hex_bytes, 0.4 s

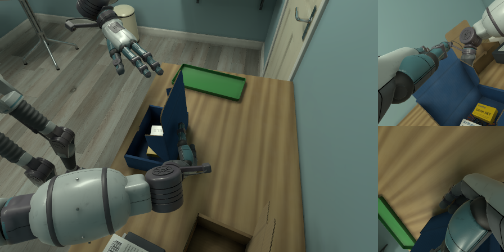R -7 614 436, -1 4 100, 24 97 -4, 91, tips 21 2 153, 30 113 154, 5 114 154. L -166 472 581, 29 91 -29, -64 41 65, 38, tips 82 -122 94, 37 -175 122, 6 -187 129. Base. Camera 1529, 0 78 63, 100 0 0

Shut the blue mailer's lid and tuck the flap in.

7D97F680E8087E481B3BB8008008008008008008008008008696F28BA84F7756C7B4F7DA7EE8008008008008007E67E1800800800
